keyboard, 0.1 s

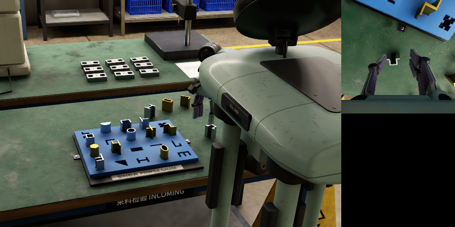R 157 769 1552, 0 100 0, -65 0 76, 58. Base. Camera 851, 2 44 90, 100 -4 0

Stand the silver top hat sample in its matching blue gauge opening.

> d9 f2 w2 q1
